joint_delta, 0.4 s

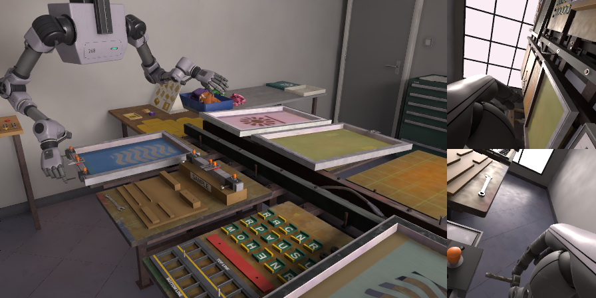R joints -47 16 112 -16 -36 66, 207 -362 26, 7 17 -98, 80 -59 -5, 5, tips 14 32 124, 21 58 125, 5 45 62, -12 43 56, -28 40 51. L joints -24 35 132 -11 -51 4, 427 414 282, 42 53 -74, -90 36 -26, 96, tips 15 12 123, 26 -105 124, 5 -106 125, -16 -106 122, -40 -102 103. Torso joints 707. Base. Camera 1501 -1034 668, -54 76 -36, 81 58 0

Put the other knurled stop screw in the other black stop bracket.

R505496488498508499495t501508498i499493498m500500500r500500500l500500500 B500500500
